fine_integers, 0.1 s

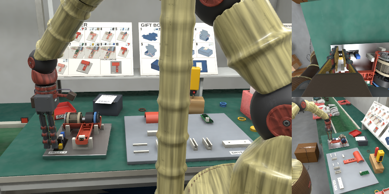R 363 605 48, 0 1 -100, 99 17 0, 13. Base. Camera -377 196 475, 94 11 -32, 12 -99 1
36276,60540,4837,-20194,-23983,-44,1311,0,0,0

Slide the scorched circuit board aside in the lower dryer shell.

36282,60542,4828,-20192,-23992,-10,2326,24,-3,-1
